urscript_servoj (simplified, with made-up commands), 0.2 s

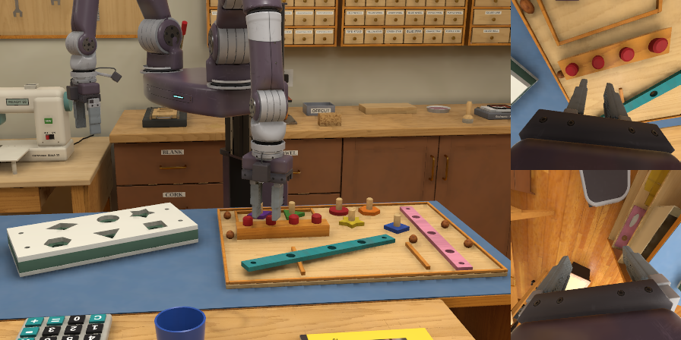R joints -12 16 28 124 0 12 12, 324 -132 167, 0 0 -100, 0 100 0, 94. L joints 67 36 34 96 3 15 -38, 200 514 76, 1 -1 -100, -54 84 -2, 32. Torso joints 839. Base. Camera 925 1455 501, -57 -77 -27, -80 60 0
right: servoj([-0.2073, 0.2723, 0.4830, 2.1697, 0.0011, 0.2177, 0.2059])
right: rq_move(0)
left: servoj([1.1749, 0.6234, 0.5941, 1.6731, 0.0551, 0.2586, -0.6557])
left: rq_move(167)
set_torso([0.839])
set_base([0.000, 0.000, 0.0000])

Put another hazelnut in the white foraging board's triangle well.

right: servoj([-0.2073, 0.2719, 0.4833, 2.1702, -0.0030, 0.2171, 0.2102])
left: servoj([1.3067, 0.6669, 0.5609, 1.6086, 0.0131, 0.3112, -0.7674])
set_base([0.000, 0.000, 0.0002])
